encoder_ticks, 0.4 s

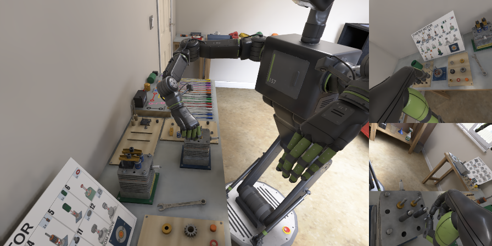R joints 87 32 -101 83 128 -58 -73, 468 -51 126, 0 7 -100, -31 95 7, 2, tips 18 34 106, 19 58 108, 7 44 67, -10 41 59, -22 40 54. L joints 54 71 -15 123 76 -102 37, 405 344 339, 0 0 -100, -100 0 0, 96, tips 15 12 123, 21 -106 124, 4 -106 125, -13 -107 122, -28 -104 102. Torso joints 446. Base. Camera 780 530 652, -36 -74 -56, -90 43 2
3040,2413,903,2992,3509,1383,1220,2,18,34,106,19,58,108,7,44,67,-10,41,59,-22,40,54,2662,2855,1872,3452,2912,889,2473,96,15,12,123,21,-106,124,4,-106,125,-13,-107,122,-28,-104,102,446,0,0,2048

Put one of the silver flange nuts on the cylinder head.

3031,2414,903,2994,3502,1390,1210,0,18,35,105,19,55,106,6,44,66,-10,41,59,-21,40,54,2662,2855,1872,3452,2912,889,2473,96,15,12,123,21,-106,124,4,-106,125,-13,-107,122,-28,-104,102,446,0,0,2048
